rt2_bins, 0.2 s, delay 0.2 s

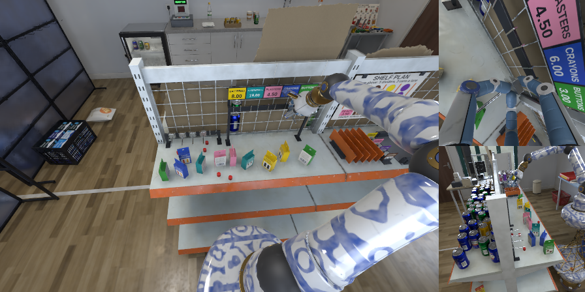R 601 -235 231, 62 2 -78, 42 -85 31, 10, tips 0 -11 133, 15 9 149, -10 5 132. Base. Camera 19 142 682, 68 -8 -73, -11 -99 0

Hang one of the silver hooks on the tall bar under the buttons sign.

0 136 102 135 129 126 129 255 128 128 128 128 128 128 128 128 128 128 128 128
